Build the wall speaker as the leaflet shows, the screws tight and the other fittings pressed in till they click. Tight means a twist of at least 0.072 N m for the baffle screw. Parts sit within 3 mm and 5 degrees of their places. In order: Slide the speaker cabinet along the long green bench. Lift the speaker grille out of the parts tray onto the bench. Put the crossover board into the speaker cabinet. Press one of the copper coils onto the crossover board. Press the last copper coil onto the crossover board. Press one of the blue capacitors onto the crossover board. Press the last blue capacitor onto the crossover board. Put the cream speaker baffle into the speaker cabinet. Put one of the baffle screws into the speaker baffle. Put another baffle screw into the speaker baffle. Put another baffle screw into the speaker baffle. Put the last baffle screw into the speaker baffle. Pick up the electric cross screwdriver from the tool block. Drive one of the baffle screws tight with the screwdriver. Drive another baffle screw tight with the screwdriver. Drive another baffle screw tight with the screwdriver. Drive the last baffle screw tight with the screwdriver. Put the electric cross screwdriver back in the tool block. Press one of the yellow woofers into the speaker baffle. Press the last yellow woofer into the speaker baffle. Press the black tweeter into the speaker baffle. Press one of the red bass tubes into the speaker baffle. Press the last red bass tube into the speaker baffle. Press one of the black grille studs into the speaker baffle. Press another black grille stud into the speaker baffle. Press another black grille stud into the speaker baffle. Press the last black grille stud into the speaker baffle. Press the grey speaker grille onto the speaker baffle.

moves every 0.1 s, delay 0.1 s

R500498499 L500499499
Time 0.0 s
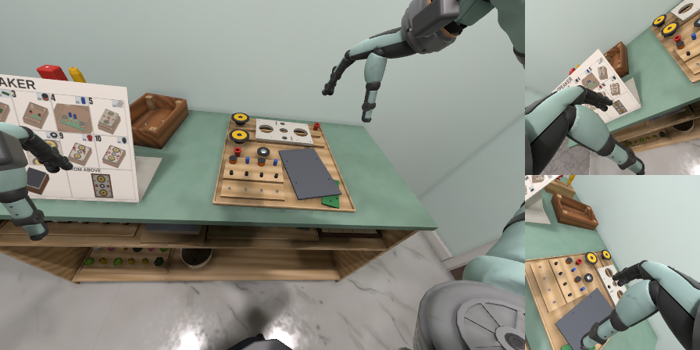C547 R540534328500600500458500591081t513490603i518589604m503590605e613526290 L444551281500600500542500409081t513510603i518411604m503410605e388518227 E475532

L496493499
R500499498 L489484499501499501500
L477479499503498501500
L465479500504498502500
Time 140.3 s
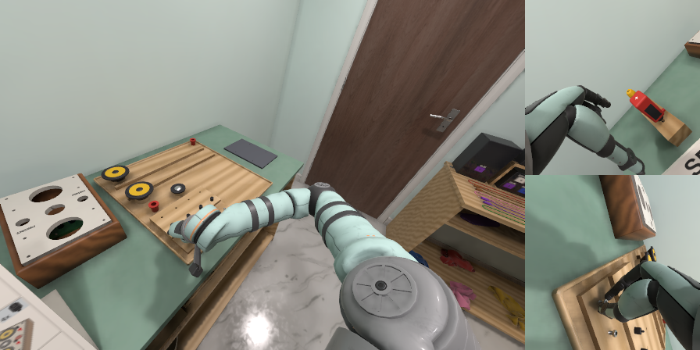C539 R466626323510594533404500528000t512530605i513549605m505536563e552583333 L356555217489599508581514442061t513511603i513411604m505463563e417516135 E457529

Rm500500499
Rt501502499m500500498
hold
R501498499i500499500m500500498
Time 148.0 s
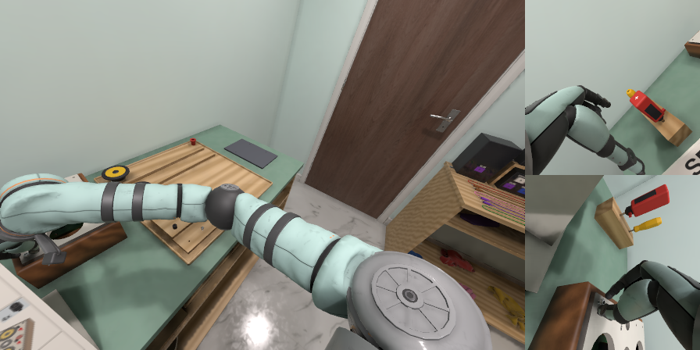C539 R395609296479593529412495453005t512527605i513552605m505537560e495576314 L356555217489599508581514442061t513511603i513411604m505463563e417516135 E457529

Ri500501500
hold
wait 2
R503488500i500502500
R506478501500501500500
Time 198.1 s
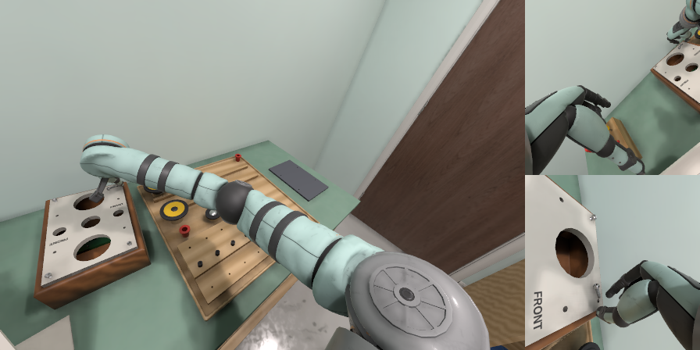C539 R407607351507592539405495530009t513524604i513555606m505537562e499576317 L391552255500600500568500427061t513511603i513411604m505463563e387541173 E457529

R522469504499503502500
R535469508499505504500
R543473510499507505500
R546477511498507505500
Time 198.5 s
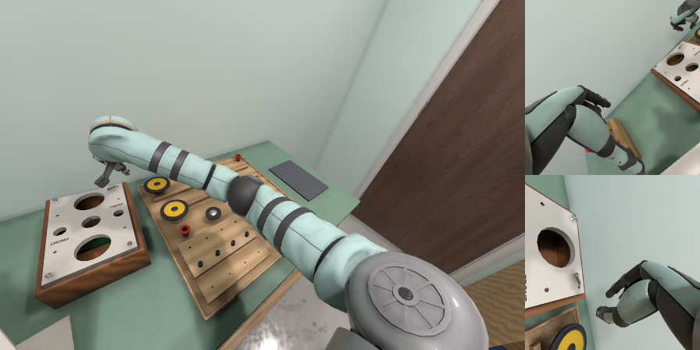C539 R416596353505593538406492534009t513524604i513555606m505537562e507576323 L391552255500600500568500427061t513511603i513411604m505463563e387541173 E457529

R547478511498507505500e537502516
R547479511498508505500
R547479511498508505500
R547479511498508505500
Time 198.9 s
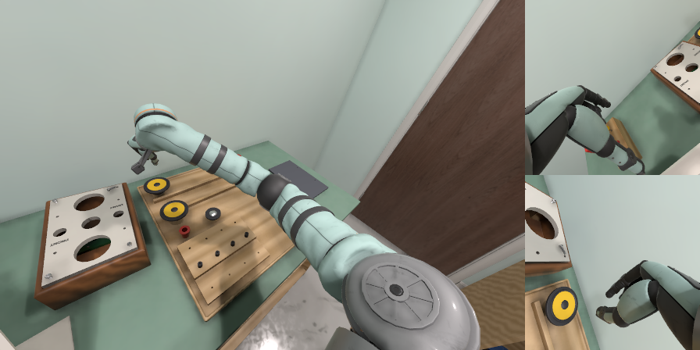C539 R435586358501594535412485544009t513524604i513555606m505537562e523578331 L391553255500600500568500427061t513511603i513411604m505463563e386541173 E457529

R546479511498508505500
R546479512498507505500
R547479511498507505500
R547479511498508505500
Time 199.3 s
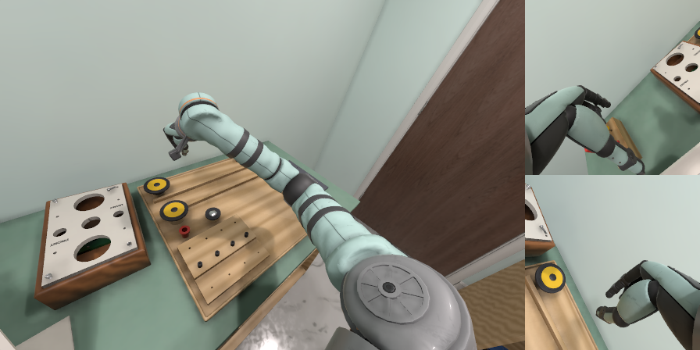C539 R455578364497594533418479554009t513524604i513555606m505537562e540578335 L391553255500600500568500427061t513511603i513411604m505463563e386541173 E457529

R547479511498508505500
R547478511498508505500
R547478511498508505500
R546479511498507506500
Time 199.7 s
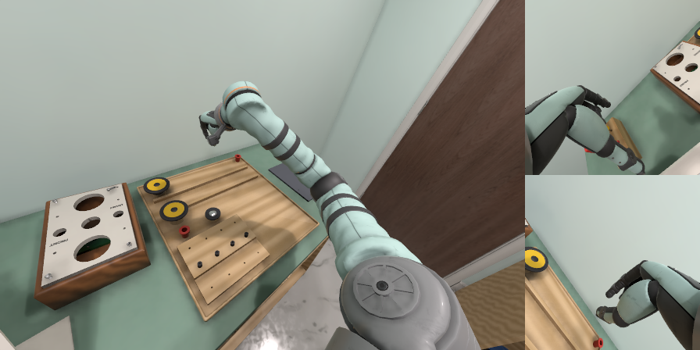C539 R475569369493595531427474563009t513524604i513555606m505537562e557574335 L391553255500600500568500427061t513511603i513411604m505463563e386541173 E457529

R546479510499507506500e533493492
R546479510499508505500e530493491
R546479511498508505500e529493491
R546480511498507505500e526495490
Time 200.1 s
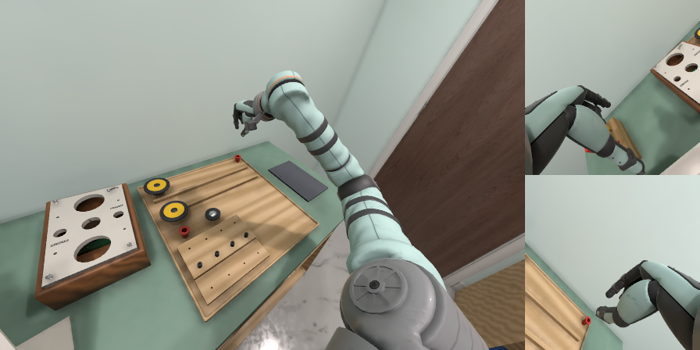C539 R495560374487595530437469572009t513524604i513555606m505537562e573570332 L391553255500600500568500427061t513511603i513411604m505463563e386541173 E457529

R545482511499507505500e523500489
R541488509499507504500e517504490
R532499506499506503500
R521505504499504502500
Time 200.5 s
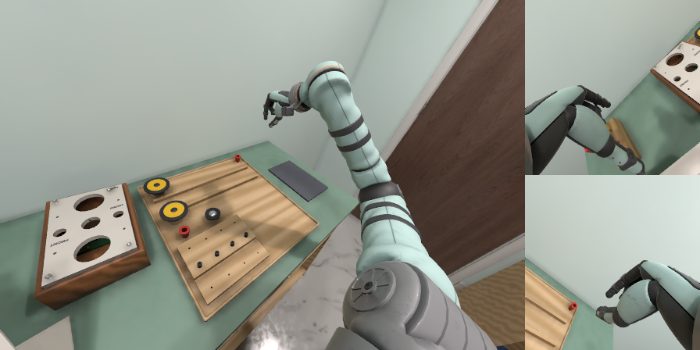C539 R514553379482594529448466578009t513524604i513555606m505537562e584570327 L391553255500600500568500427061t513511603i513411604m505463563e386541174 E457529

R509504502
hold
hold
hold
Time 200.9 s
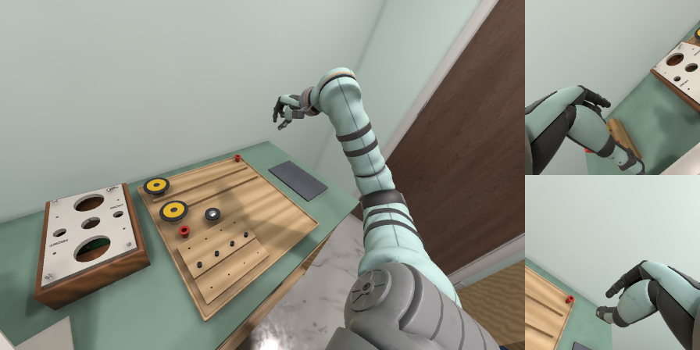C539 R520555381482594529451466580009t513524604i513555606m505537562e586573325 L391553255500600500568500427061t513511603i513411604m505463563e386541174 E457529

hold
hold
R500498498
R499498498
hold
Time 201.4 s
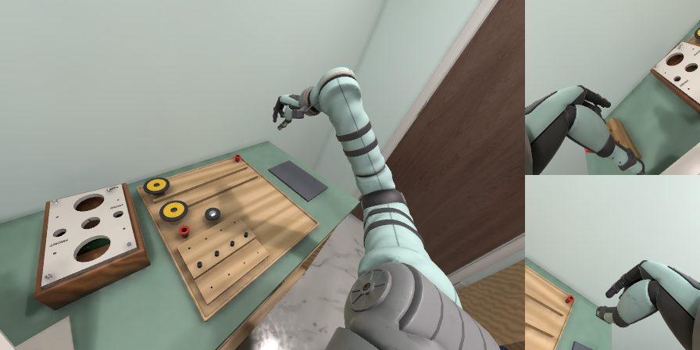C539 R519555380482594529451466580009t513524604i513555606m505537562e586573326 L391553255500600500568500427061t513511603i513411604m505463563e386541174 E457529

hold
hold
B500496500
B500487500
B500477500
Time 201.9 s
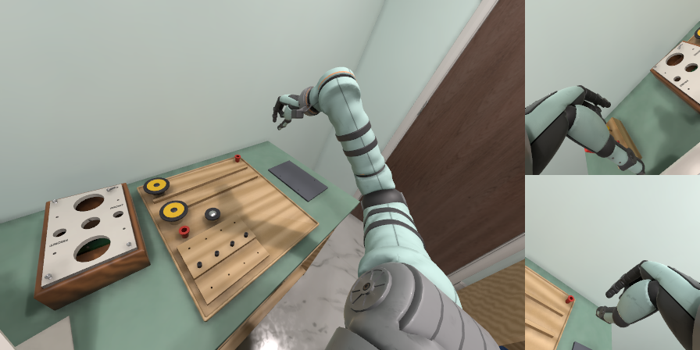C539 R519554381482594529451466580009t513524604i513555606m505537562e587573326 L391553255500600500568500427061t513511603i513411604m505463563e386541174 E457529

B500467500
B501458500
B501450501
B501443501
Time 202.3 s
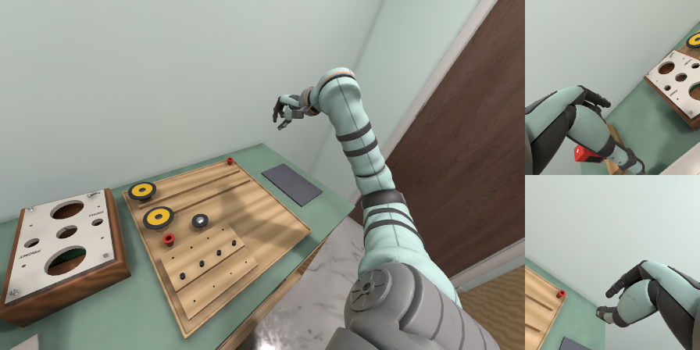C538 R520555381482594529451466580009t513524604i513555606m505537562e587573326 L391553256500600500568500427061t513511603i513411604m505463563e386541175 E457529

B501439500
B500437500
B500435500
B501435500
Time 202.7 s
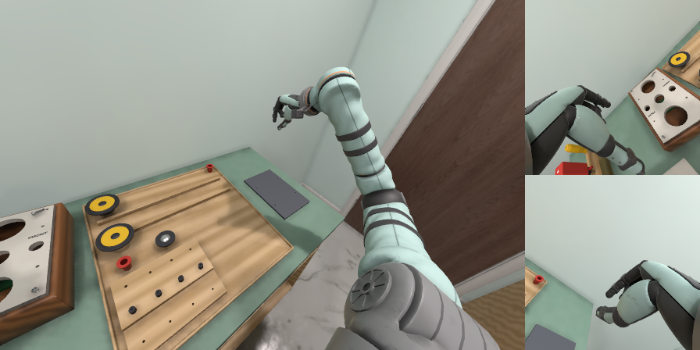C539 R519555380482594529451466580009t513524604i513555606m505537562e587573325 L391553255500600500568500427061t513511603i513411604m505463563e386541173 E457529

B501437500
B501441501
B501447501
B500454500
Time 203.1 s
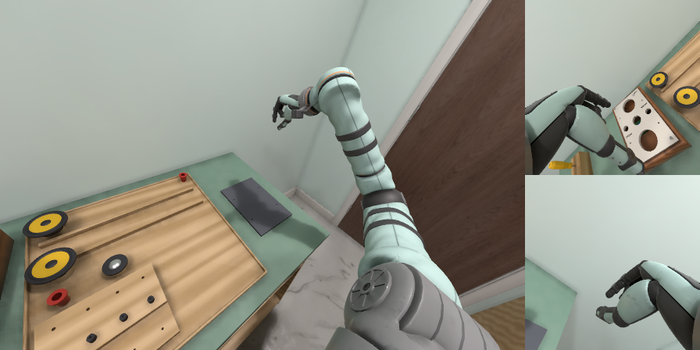C539 R519555380482594529451466580009t513524604i513555606m505537562e586573325 L390553255500600500568500427061t513511603i513411604m505463563e385541173 E457529

B500462500
B500471500
B500481500
B500492500
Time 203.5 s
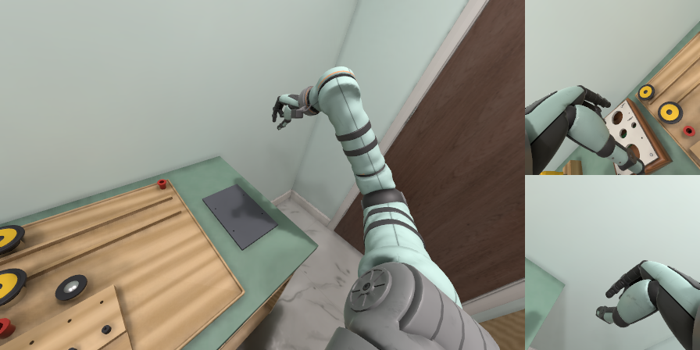C539 R519555380482594529451466580009t513524604i513555606m505537562e585572325 L390553255500600500568500427061t513511603i513411604m505463563e385541172 E457529

hold
hold
hold
hold
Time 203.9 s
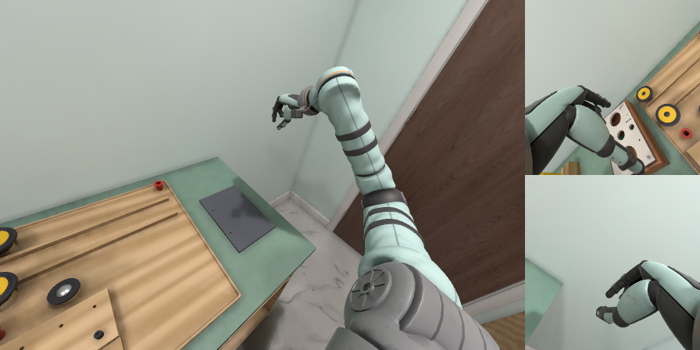C539 R519554380482594529451466580009t513524604i513555606m505537562e587573326 L390553255500600500568500427061t513511603i513411604m505463563e386541173 E457529

hold
hold
R500498498
hold
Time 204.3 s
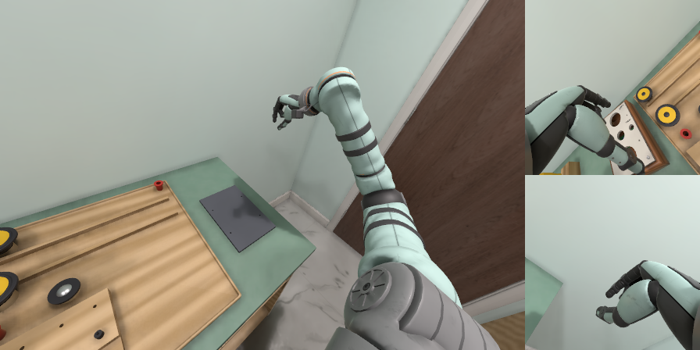C539 R519555380482594529451466580009t513524604i513555606m505537562e586573325 L391553255500600500568500427061t513511603i513411604m505463563e386541173 E457529

hold
hold
E513501
E541504
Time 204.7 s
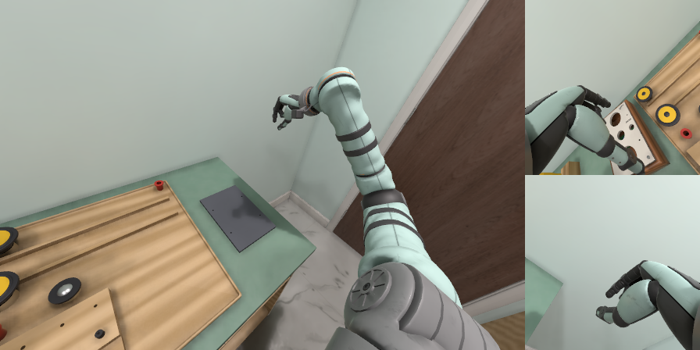C539 R519555380482594529451466580009t513524604i513555606m505537562e586573326 L391553255500600500568500427061t513511603i513411604m505463563e386541174 E457529

E575508
E603511
E618512
E615512
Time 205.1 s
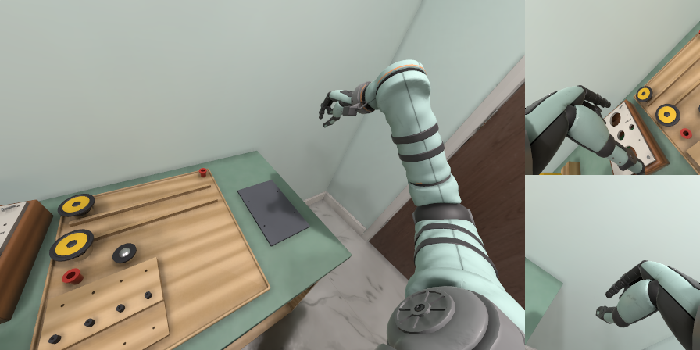C543 R559553370490594533474466590009t513524604i513555606m505537562e609571300 L402552283500600500546500411061t513511603i513411604m505463563e376540206 E472530

E595510
E562507
hold
hold
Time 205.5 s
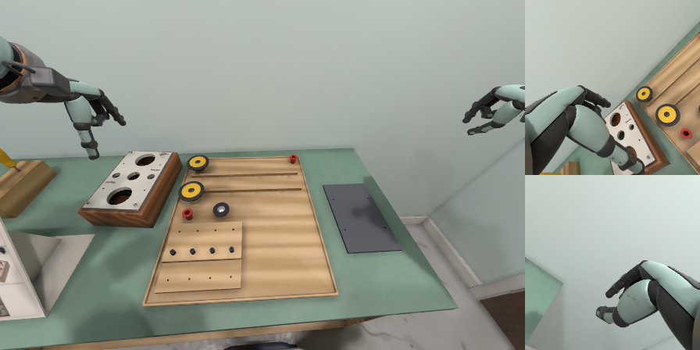C547 R614552333505594534514466593009t513524604i513555606m505537562e630570248 L435550320500600500505500400061t513511603i513411604m505463563e379538260 E498533

hold
hold
hold
hold
L497498508500499500500t500498501i500501501
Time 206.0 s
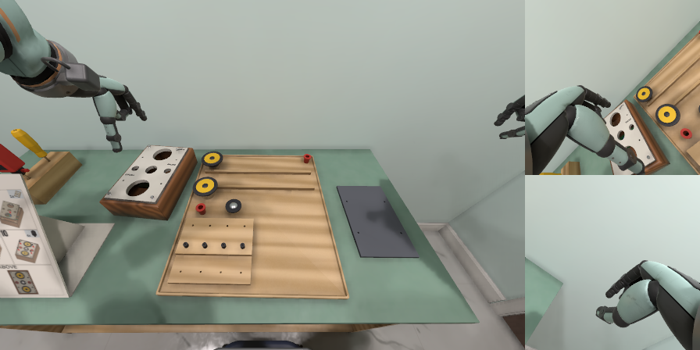C547 R618552329506594534518466592009t513524604i513555606m505537562e631570243 L439550322500600500501500400061t513511603i513411604m505463563e380538265 E500533

L494499519500497500500t500493501i500507501
L492511528500496500500t500490499i500511497
L490524535501495500500t500488494i500513490
L488531538501494500500i500512487
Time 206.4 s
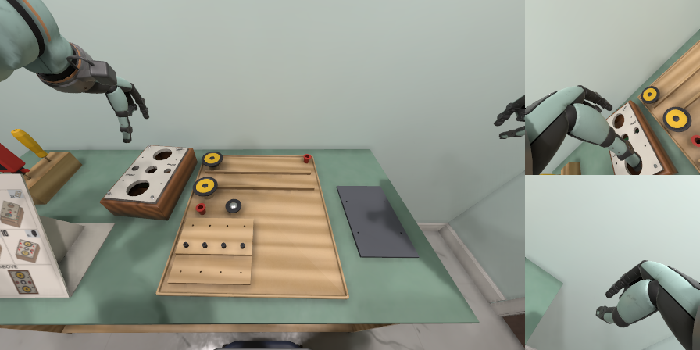C547 R618552329506594534518466592009t513524604i513555606m505537562e631570243 L436553332500600499506499400049t513504603i513422603m505463563e382541269 E500533

L488534538501494500500i500510490
L489534538501494500500t496502492i500510496e514530516
L489534538501494500500i501510499e516530515
L489534538501494501500t499500488i502511500
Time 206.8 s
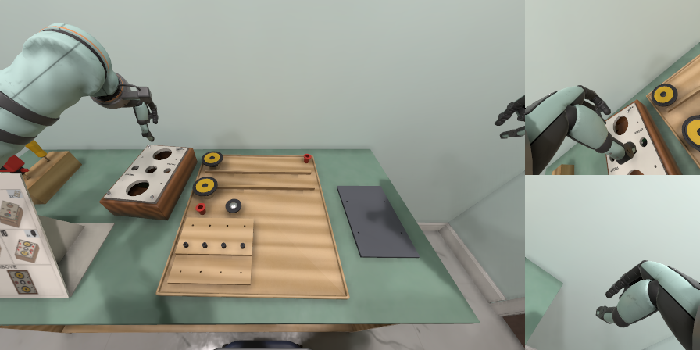C547 R618551329506594534518466592009t513524604i513555606m505537562e631569243 L431568350501600499515499401030t514492601i513436592m505463563e387552275 E500533

L489533537501495501500t500493492i501505500
L489534537501495500500t501490495i501504500
L489534538502494500500t501489498i500502500
L490535536502494501500t501489499i500502500
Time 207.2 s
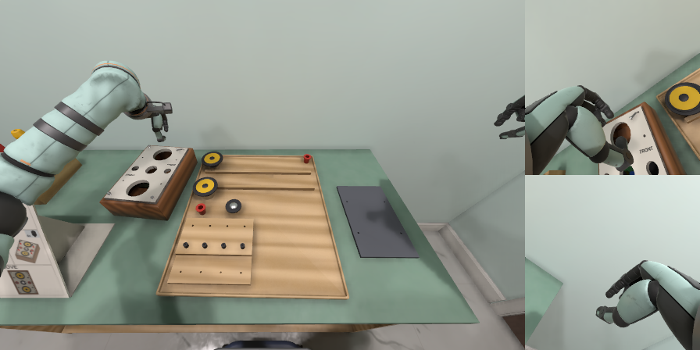C547 R618552329506594534518466592009t513524604i513555606m505537562e631570243 L426584367501600499523498403020t514486591i515444592m505463563e395561281 E500533

L491535532501495501500t500496500i500504499m500500499
L493531523501497500500t500491497i502513494m500500498
L495525513502498500500t501500500i499500500m501500500
L497514505t500498500m500500501
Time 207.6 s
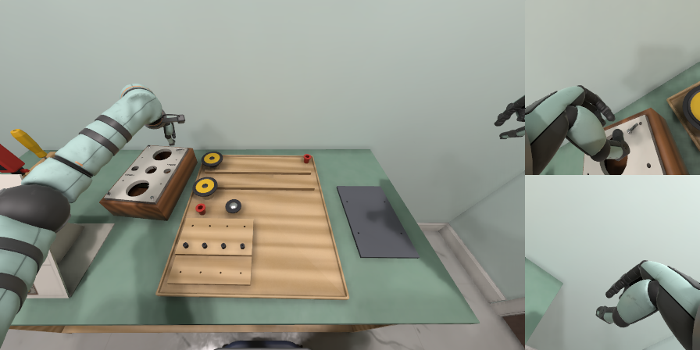C547 R618552329506594534518466592009t513524604i513555606m505537562e631570243 L422599380500600499529499404005t514476590i516452589m505463561e405566287 E500533

Li499493503
Lt500499500
Li500499500
hold
hold
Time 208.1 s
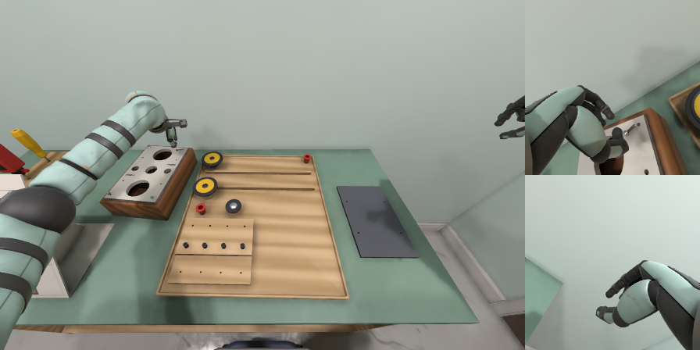C547 R618552329506594534518466592009t513524604i513555606m505537562e631570243 L422602381500600500530500404008t514475590i515446592m505463563e406568287 E500533

L499498498
L498498498
hold
hold
hold
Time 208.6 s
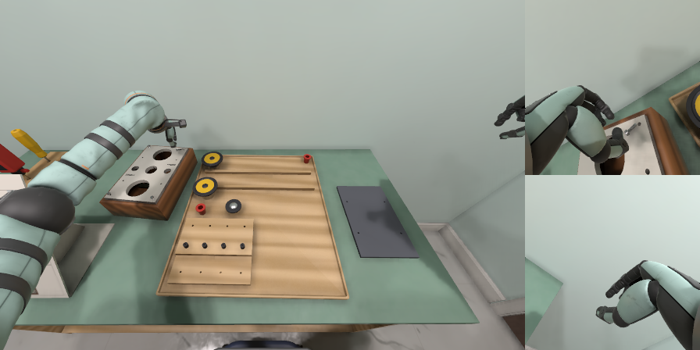C547 R618552329506594534518466592009t513524604i513555606m505537562e631570243 L422602381500600500530500404008t514475590i515446592m505463563e406568287 E500533

L500507499500496500500
L500515499500493500500
L500515499500494500500
L500511498
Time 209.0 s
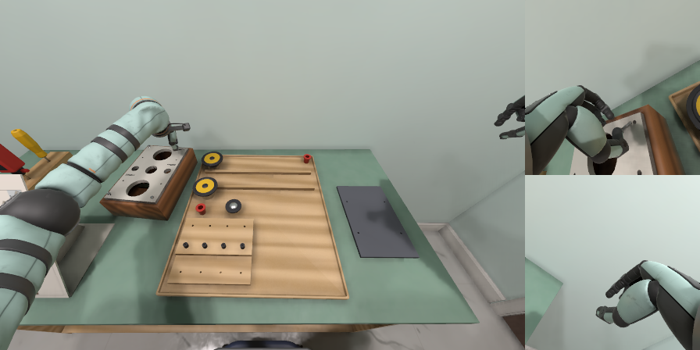C547 R618552329506594534518466592009t513524604i513555606m505537562e631570243 L422606381500600500536500407008t514475590i515446592m505463563e407569287 E500533

L499509498
L499508498
hold
L500500499
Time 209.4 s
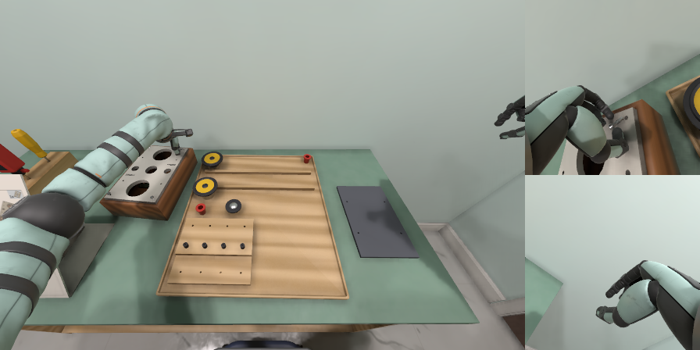C547 R618552329506594534518466592009t513524604i513555606m505537562e631570243 L422611381500600500537500407008t514475590i515446591m505463563e408572287 E500533

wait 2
Lt500495500i500504501
hold
L500500498i500504500
Li500504500
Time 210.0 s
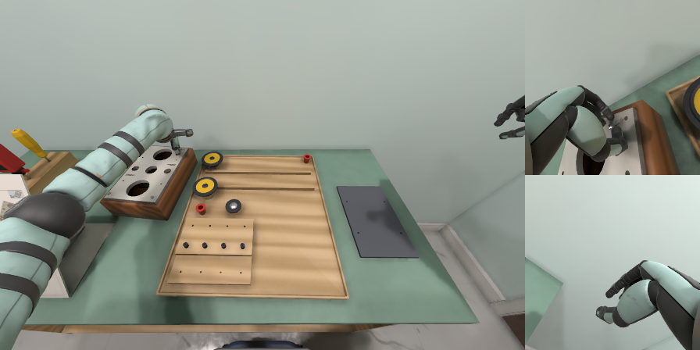C547 R618552329506594534518466592009t513524604i513555606m505537562e631570243 L422611381500600500537500407004t514472590i515448591m505463563e408572287 E500533

Li500504500
Lt500498500i500504501
Lt500497500i500504501
Li500504501
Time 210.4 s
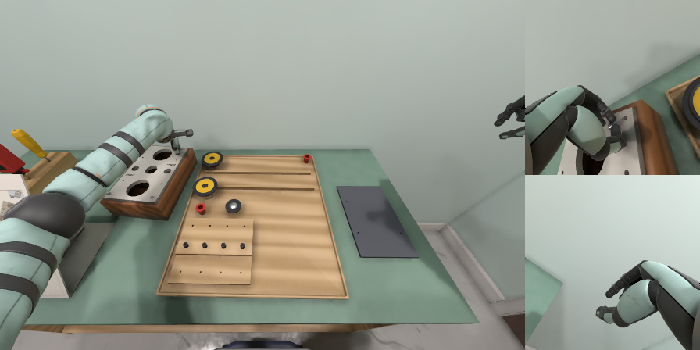C547 R618552329506594534518466592009t513524604i513555606m505537562e631570243 L422611381500600500537500407000t514470590i515452591m505463563e408572287 E500533

Lt500496500i500504500
Lt500501500i500501500
Lt501498499i501502499m500500498
Lt501497498i501502498m500500497
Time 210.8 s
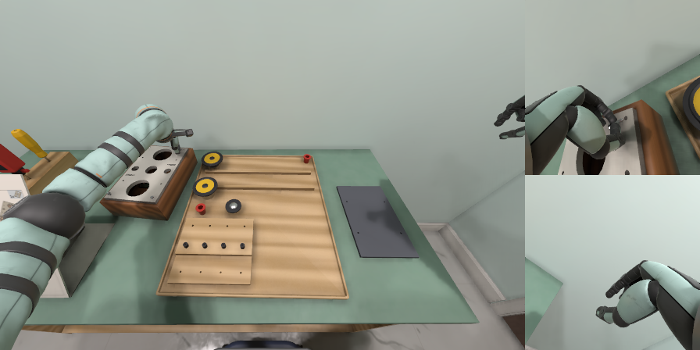C547 R618552329506594534518466592009t513524604i513555606m505537562e631570243 L422611381500600500537500407000t514468591i516455592m505463563e408572287 E500533

Li501503499
Li500503499m500500497
hold
Lm500500497
